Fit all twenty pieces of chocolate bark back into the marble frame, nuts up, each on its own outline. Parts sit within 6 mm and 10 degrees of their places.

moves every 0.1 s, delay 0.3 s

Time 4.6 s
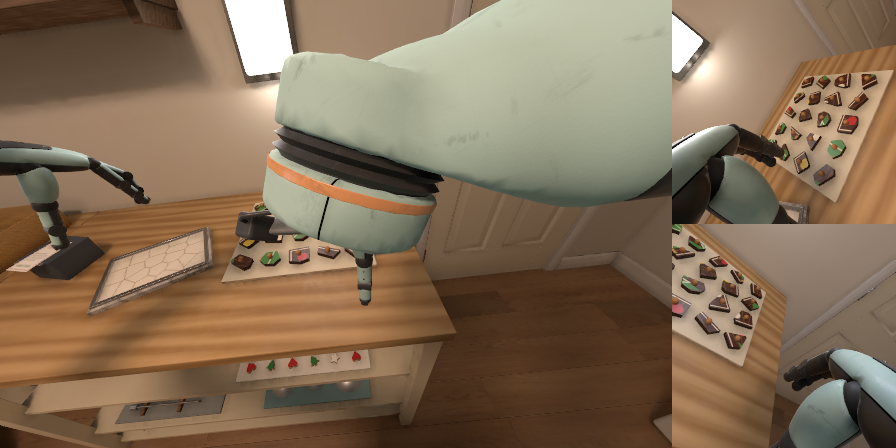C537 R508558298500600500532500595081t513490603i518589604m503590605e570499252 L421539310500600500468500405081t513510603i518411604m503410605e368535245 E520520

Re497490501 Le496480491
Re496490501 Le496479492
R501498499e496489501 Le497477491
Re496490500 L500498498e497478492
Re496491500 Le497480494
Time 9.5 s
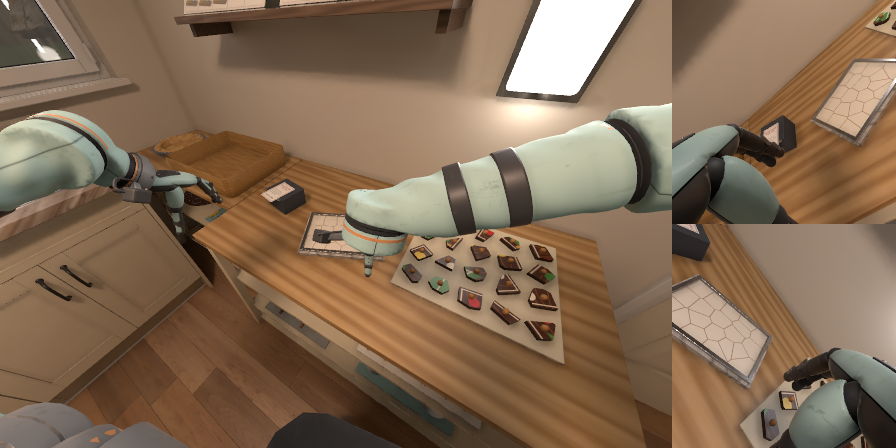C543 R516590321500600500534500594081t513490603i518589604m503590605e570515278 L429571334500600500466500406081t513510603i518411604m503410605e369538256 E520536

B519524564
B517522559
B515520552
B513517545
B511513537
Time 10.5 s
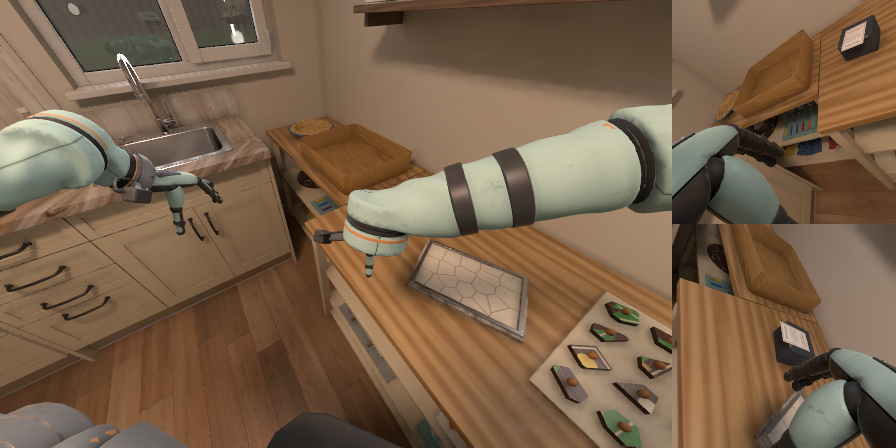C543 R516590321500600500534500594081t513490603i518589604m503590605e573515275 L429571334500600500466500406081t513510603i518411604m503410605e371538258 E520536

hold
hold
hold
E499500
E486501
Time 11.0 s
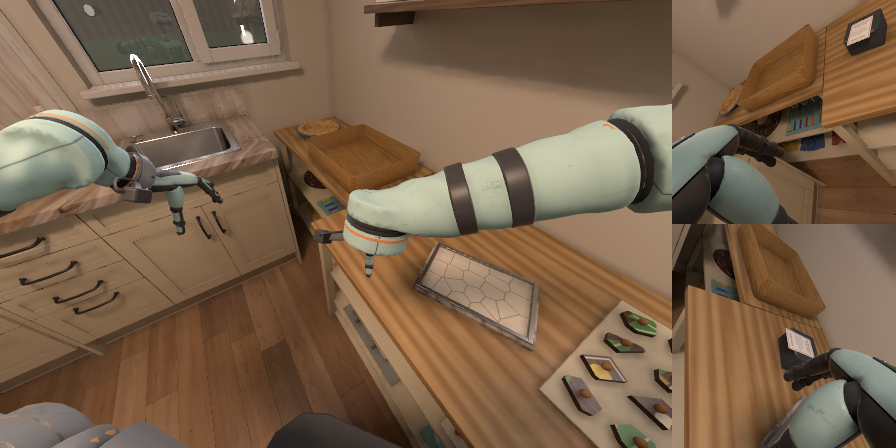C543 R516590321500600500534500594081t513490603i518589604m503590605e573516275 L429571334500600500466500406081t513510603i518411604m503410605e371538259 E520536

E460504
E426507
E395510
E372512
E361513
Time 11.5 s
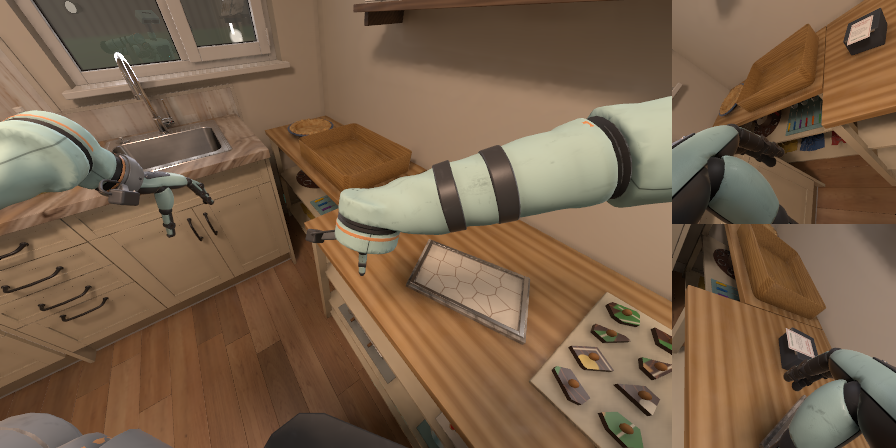C544 R507590322500600500524500597081t513490603i518589604m503590605e568515281 L419571327500600500476500403081t513510603i518411604m503410605e369538246 E514536

E362513
E376512
E402510
E437506
hold
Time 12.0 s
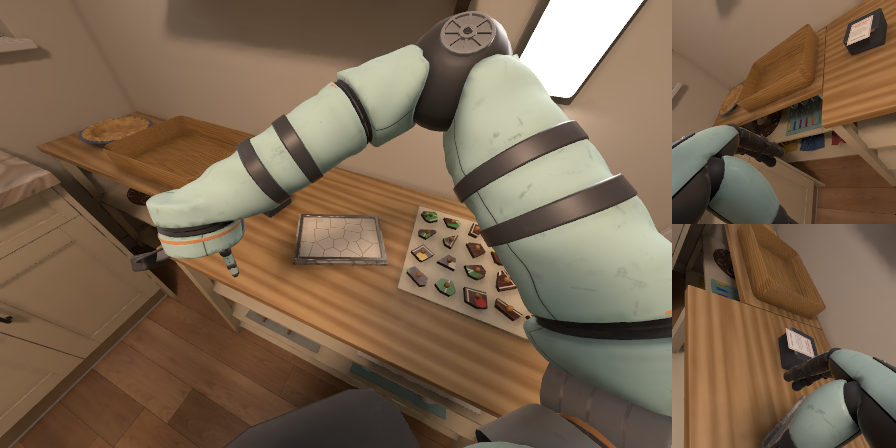C547 R444589305500600500457500590081t513490603i518589604m503590605e517514312 L373570252500600500543500410081t513510603i518411604m503410605e386537158 E474540

hold
hold
hold
hold
hold
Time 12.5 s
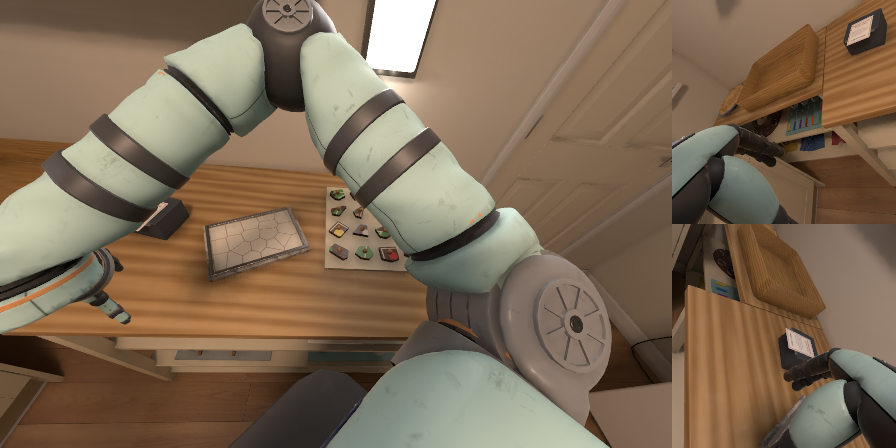C547 R424588286500600500433500575081t513490603i518589604m503590605e492514313 L371569216500600500567500425081t513510603i518411604m503410605e410536129 E458542

hold
hold
Ri501500500
Rm501500500
Ri502500500m502500500
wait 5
R502499499499500500500
R503502494495500499500
R505507487490500499500
R508511479483500498500e502514511
R510512471475500497500e504518514
R512510463469502497500e506524518
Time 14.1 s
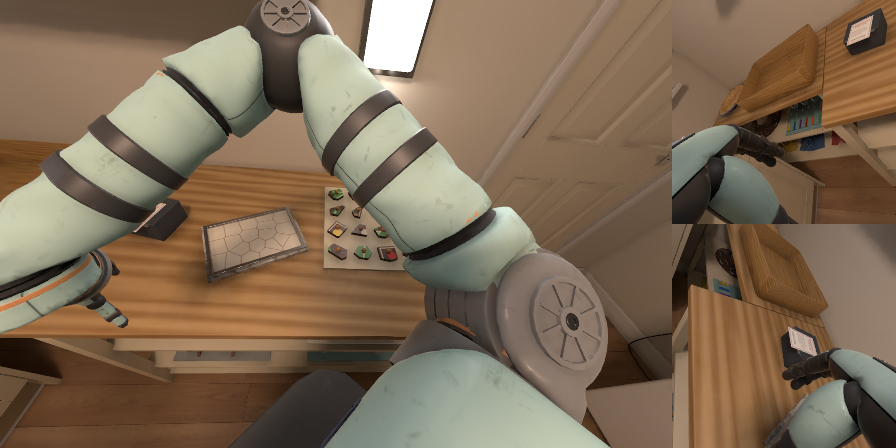C547 R425590284501600495433505574081t513490603i520589604m505590605e492516315 L371569216500600500567500426081t513510603i518411604m503410605e410536129 E458542

R513504456462504497500e508534522
R513494451455505497500e512538524
R512481452449508497500e517542525
R508465459444512497500e522549525
R503450473439517497500e528555524
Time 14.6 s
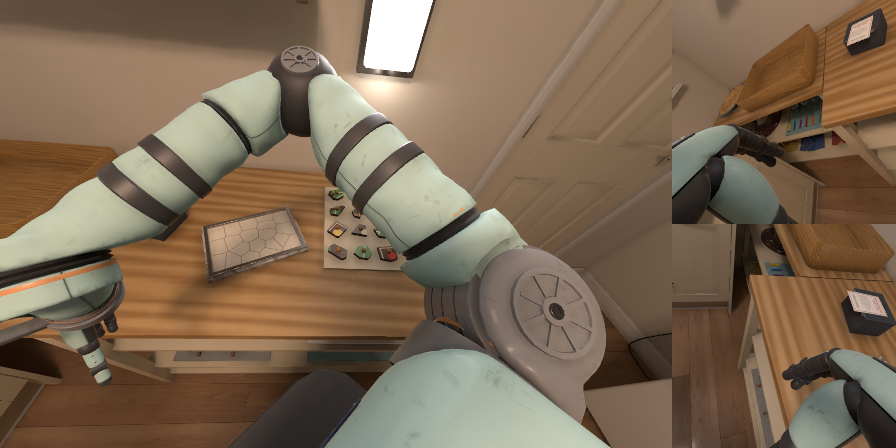C547 R430594262505581442437548562081t513490603i520589604m505590605e496531325 L371570216500600500567500426081t513510603i518411604m503410605e410537129 E458542

R498438493435522496500e533558521
R492431521432526495500e540560517
R489434552430531494500e547562512
R491446584429535492500e553562506
R499467611430538490500
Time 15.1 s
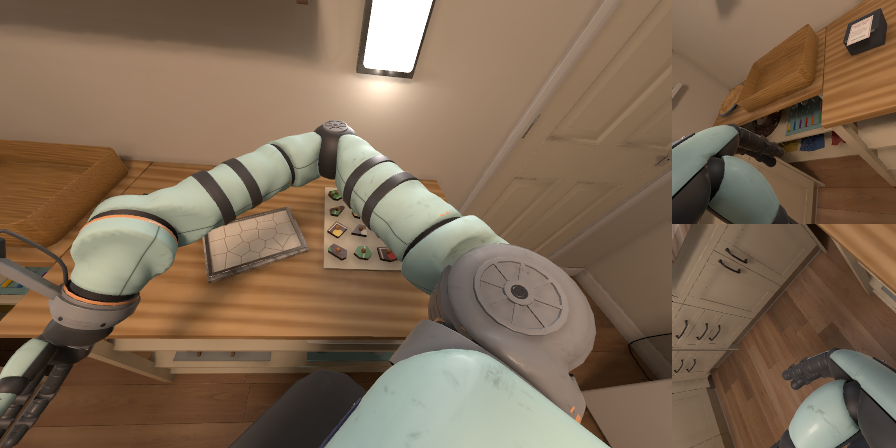C547 R430566247479486403451587498081t513490603i520589604m505590605e512557337 L371570216500600500567500426081t513510603i518411604m503410605e410536129 E458542

R511495629431541488500
R528524636433543487500e566551484
R548551633435544485500e568544477
R569570619436543484500e568533473
R587576597435542487500e564524469
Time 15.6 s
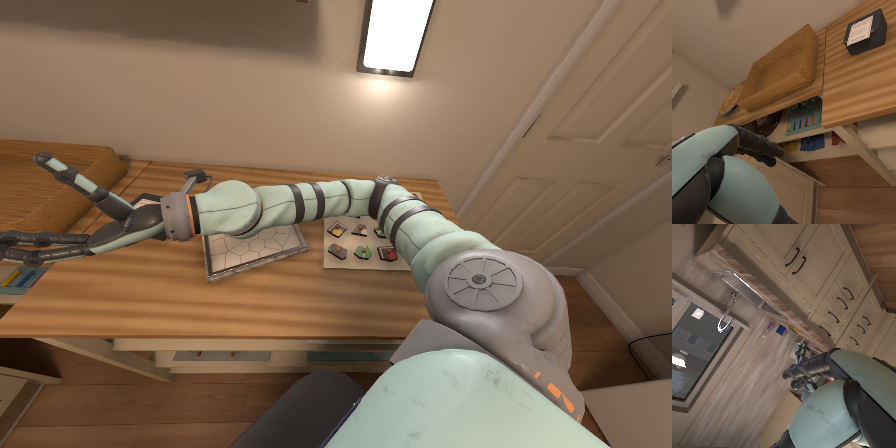C547 R428547306432427511437549440081t513490603i520589604m505590605e544584336 L371569215500600500567500425081t513510603i518411604m503410605e410537128 E458542

R599571572432542495500
R602555548433541505500
R597538528439541513500
R589524512446541518500e538503469
R582514501454540519500e535497471
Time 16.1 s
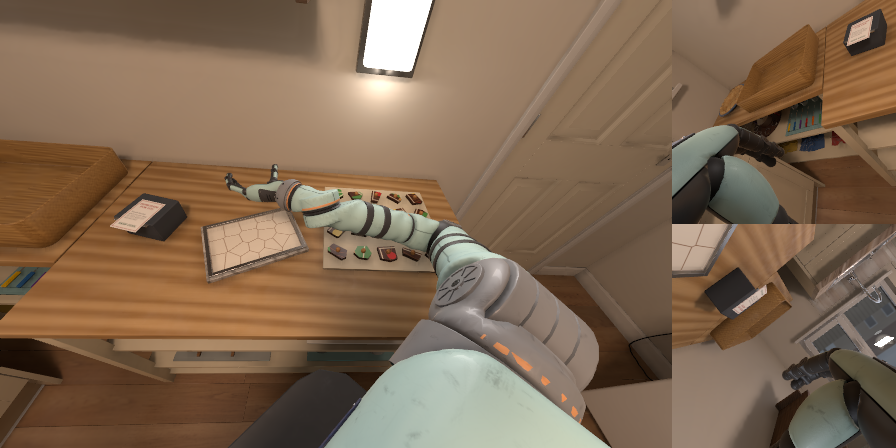C547 R472587362472521594404501471081t513490603i520589604m505590605e579594320 L371569216500600500567500425081t513510603i518411604m503410605e409537128 E458542

R575507493461538517500
R569502487467536515500
R562497484472534513500
R554493482477531510500e524485479
R546491481481528508500e520485482
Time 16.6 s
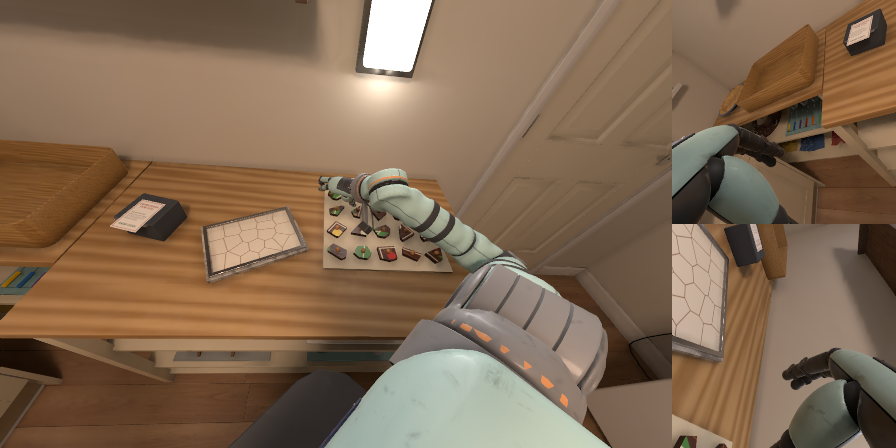C547 R519599363506588546418478552081t513490603i520589604m505590605e599593302 L371569216500600500567500425081t513510603i518411604m503410605e409536129 E458542

R538490482485524506500e518485484
R532490485489520504500e515485486
R526491487492517503500e512487488
R519492489494513502500e510489491
R513494492495509501500e507492495
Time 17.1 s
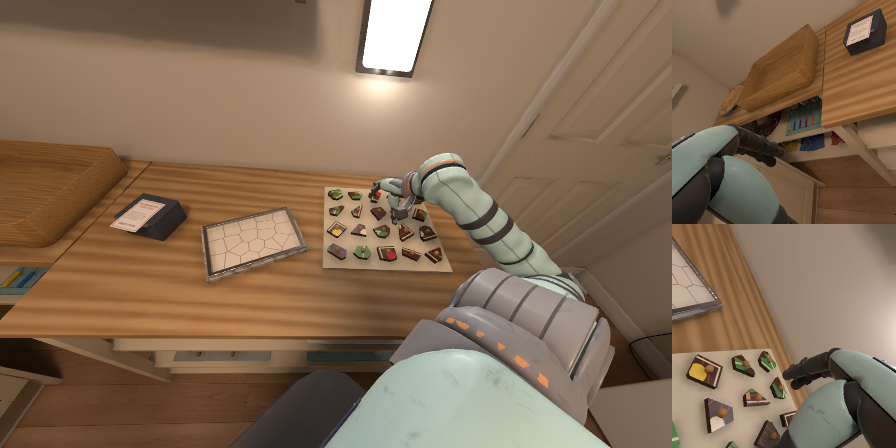C547 R544596353502600509459493591081t513490603i520589604m505590605e610586292 L371569216500600500567500426081t513510603i518411604m503410605e409536129 E458542

R508496496497505500500
R503498498499502500500
R501498499
hold
hold
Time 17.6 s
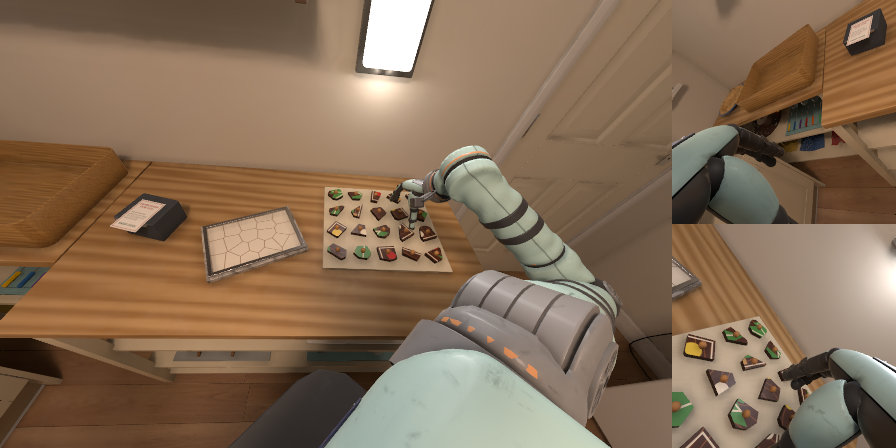C547 R552594348500600500476500597081t513490603i520589604m505590605e613583289 L371569216500600500567500426081t513510603i518411604m503410605e409536129 E458542

hold
hold
R500498500
R500497499
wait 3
Re503495499
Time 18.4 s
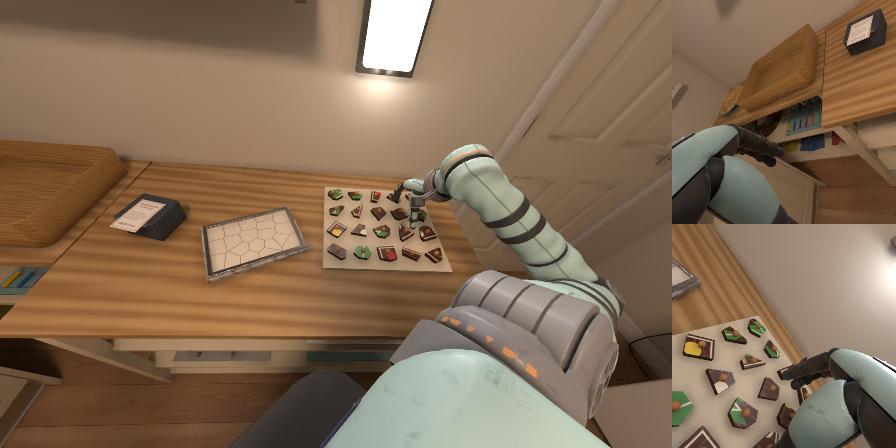C547 R552593348500600500476500597081t513490603i520589604m505590605e613582289 L371569216500600500567500426081t513510603i518411604m503410605e409536129 E458542

Re508484497
Re511475496
Re511474496
hold
hold
hold
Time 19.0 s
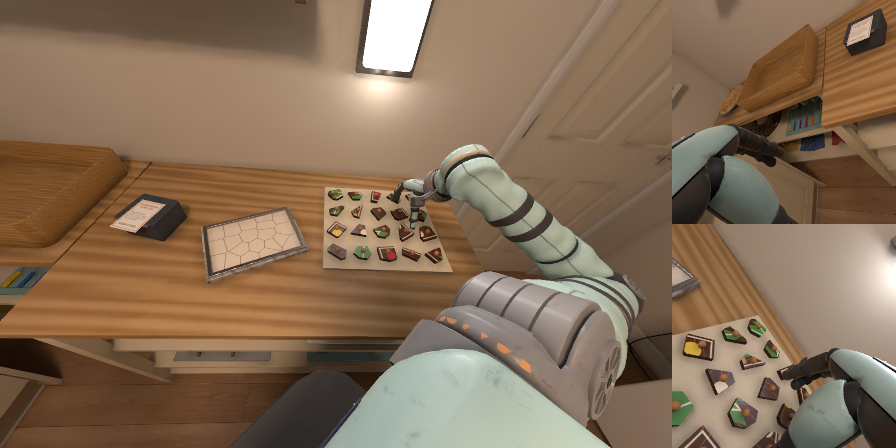C547 R551593348500600500476500597081t513490603i520589604m505590605e617573288 L371570216500600500567500426081t513510603i518411604m503410605e409537129 E458542

R501511500500497500500t500501500i500497501m500499500
R502522499500494500500t500506501i500491501m500493500
R502526499500493500500t500511501i500486501m500488500
R502526499500493500500t500515501i500488500m500488500
R501525498500493500500t500513500i500490500m500488500
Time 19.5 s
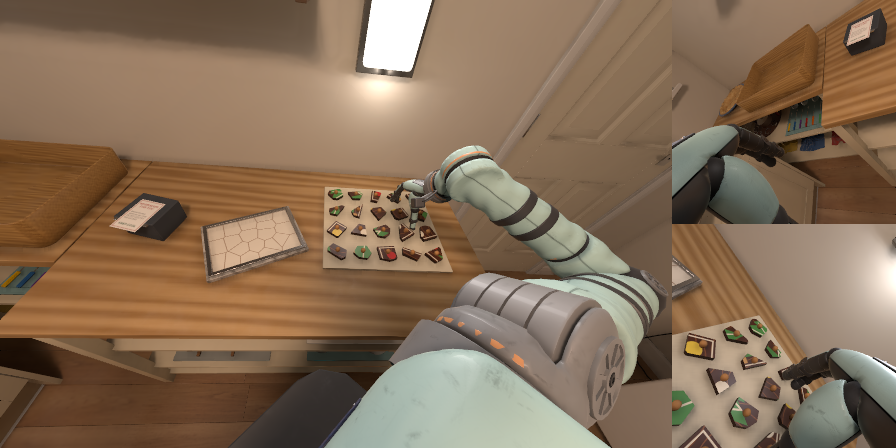C547 R552597348500600500473500596081t513490603i520588605m505589605e617577285 L371569216500600500567500426081t513510603i518411604m503410605e409536129 E458542

R501525498501493501500t500512500i500489500m500488500
R502526499501493501500t500512500i500488500m500488500e491524482
R502526499500493500500t500513500i500489500m500488500e491520486
R501525499500493500500t500505500i500499500m500494500e492516488
R501524499500494500500t500504499i500498499m500498499e493514489
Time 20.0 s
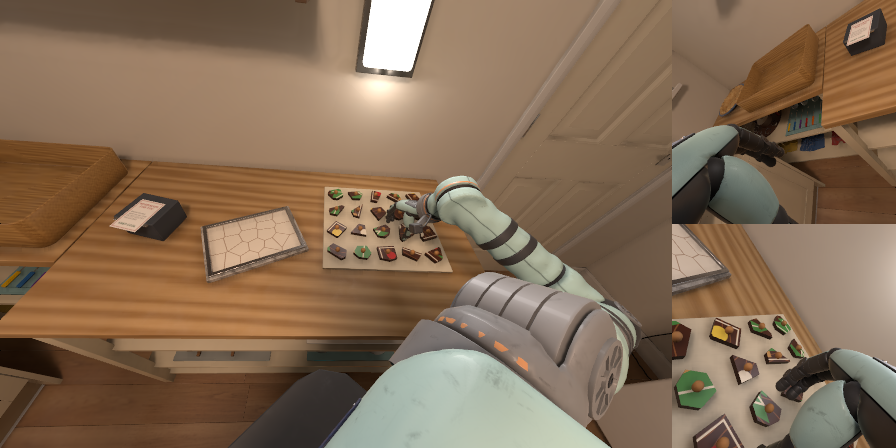C547 R552612348500600500460500592049t513508604i520569606m505571605e613589276 L371569216500600500567500426081t513510603i518411604m503410605e409536129 E458542

R501514499500496500500t500499500i500497500m500498500e496508493
R501503499t500503500i500495500m500495500
Rt500503500m500496500
Rt500501500i500499500m500499500
R501500500t500505499i500497499m500498499
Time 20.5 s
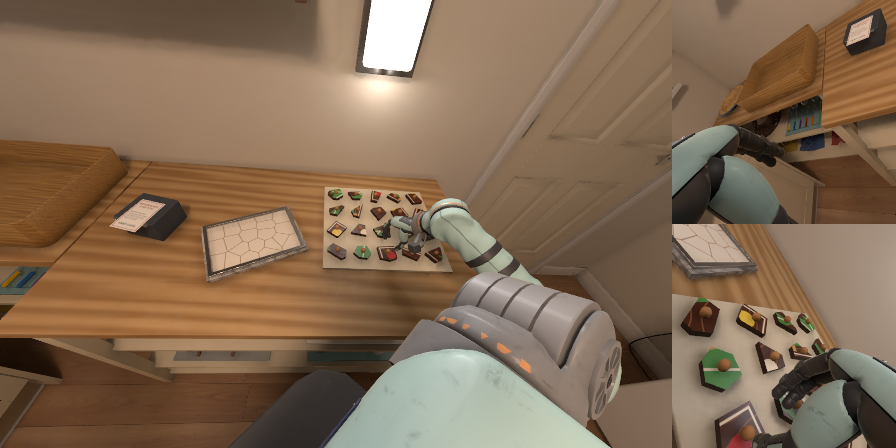C547 R553623347500600500451500587032t513517604i520561605m505562605e610595272 L371569216500600500567500426081t513510603i518411604m503410605e409536129 E458542

R503504504t500499500i500499500m501500500
R504510507t500504500i500498500m500498500
R503520505t500507499i500496500m500496500
R501527502t500501500i500501500m500499500
R500522500
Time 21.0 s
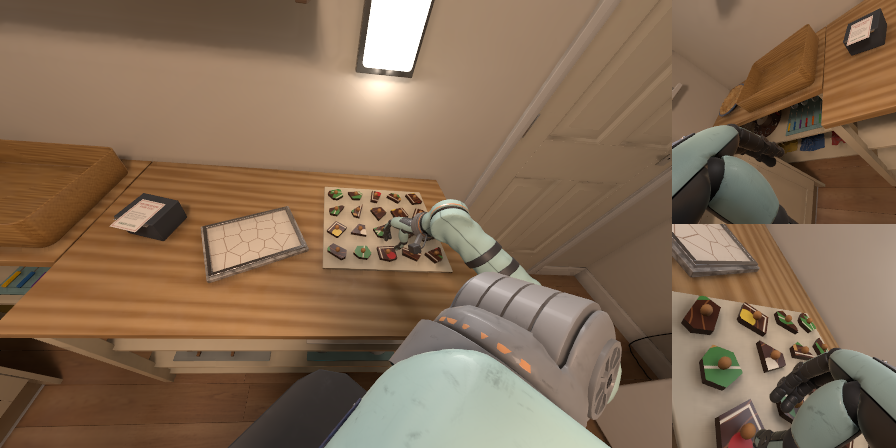C547 R554625348500600500451500587025t513520604i520557605m506558605e609596272 L371569216500600500567500426081t513510603i518411604m503410605e409536129 E458542

R500513499
R501507499i500501500
R501505500
hold
hold
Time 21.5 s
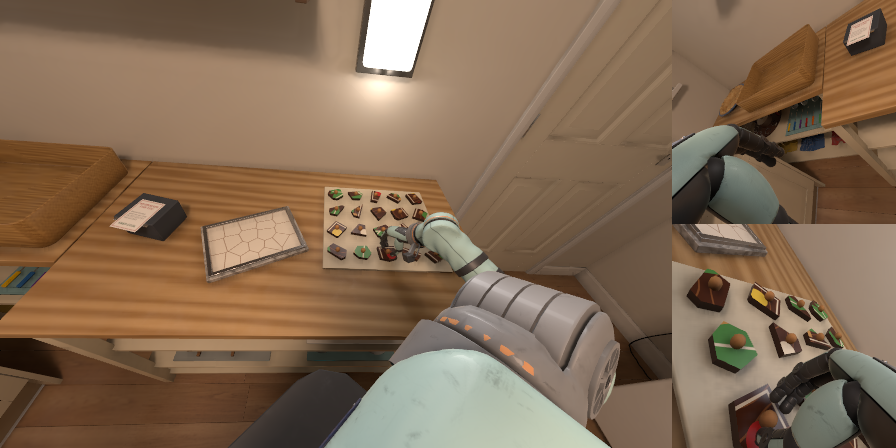C547 R554636349500600500451500587023t513522604i520558605m506557605e606601269 L371569216500600500567500426081t513510603i518411604m503410605e409536129 E458542

Rt500499501
hold
Rt500501500i500498500m500498500
Rt500504500i500496500m500496500
Ri500496500
Ri500495500m500496500
Rt500504500i500495500m500496500
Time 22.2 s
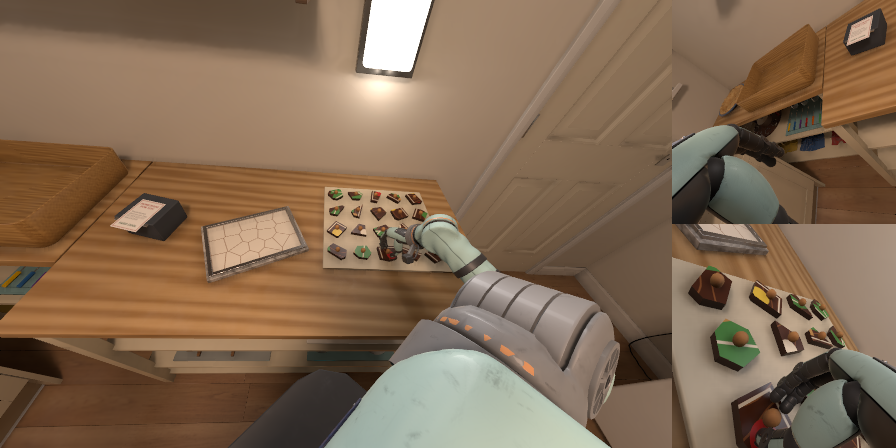C547 R554637350500600500451500587022t513522604i520557605m506557605e606601269 L371569216500600500567500426081t513510603i518411604m503410605e409536129 E458542

Rt500504500i500495500m500496500
Rt500505500i500495500m500496500
Rt500506500m500496500
Ri500499500m500501500
Ri500498499m500499499
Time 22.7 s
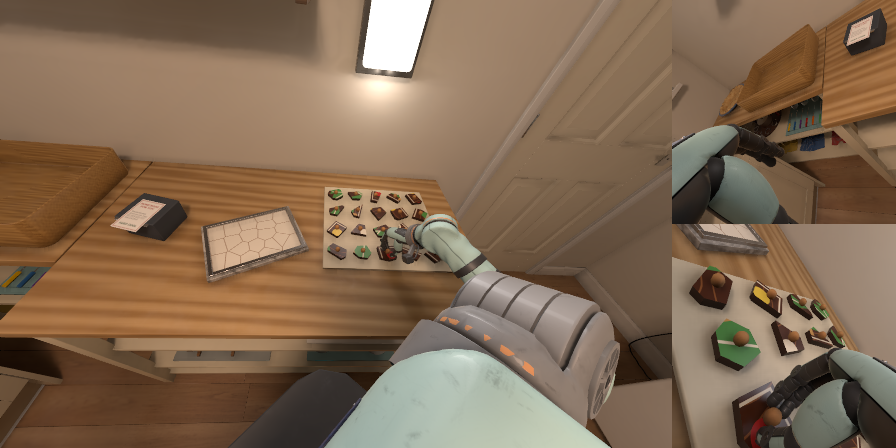C547 R554636350500600500451500587015t513523605i520551605m506551605e606601269 L371569216500600500567500426081t513510603i518411604m503410605e409536129 E458542

Rt501507498i499497499m499497499
Rt501511496i499494498m499494498
Rt501514496i499493498m499494498
R501497500
R501490500e501498501
R500480502500501500500m500496498e503495507
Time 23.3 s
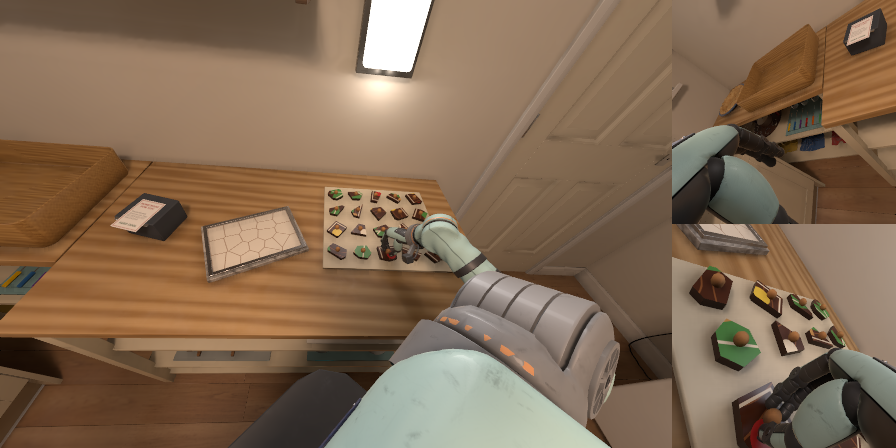C547 R554637350500600500451500587008t513528604i520548605m505548605e606601269 L371569216500600500567500426081t513510603i518411604m503410605e409536129 E458542

R499473506500502500500
R495474515500505500500
R492478525500508500500
R488485534500511500500
R484491542500514500500
